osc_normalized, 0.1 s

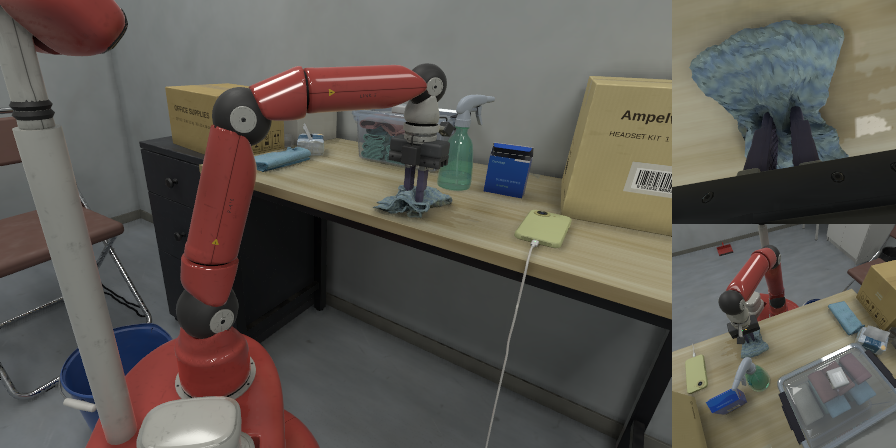R 142 -431 774, 0 0 -100, -71 -71 0, 14. Camera -624 -144 1062, 90 -14 -41, -15 -99 2

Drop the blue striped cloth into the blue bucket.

[0.051, 0.048, -0.001, 0.000, 0.000, 0.000, 0.87]
